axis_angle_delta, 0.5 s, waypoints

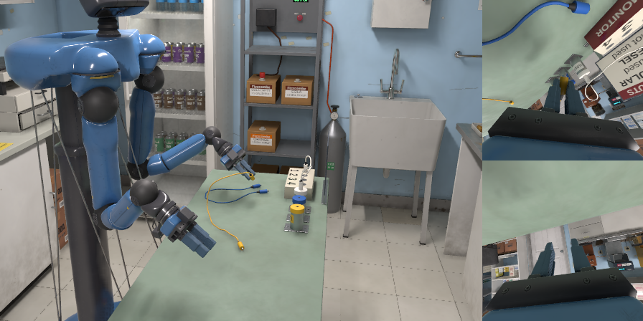R 460 -438 159, 81 -17 -57, 21 98 0, 34. L 470 217 115, 75 -30 -58, 65 47 60, 14. Base. Camera 751 -1561 815, -17 93 -34, 98 18 1

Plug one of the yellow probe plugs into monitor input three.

left position: 4.8 12.6 1.8; rotation: -0.75 -0.14 0.64 32.0; gripper: 0.0
base: 0.0 0.0 0.0
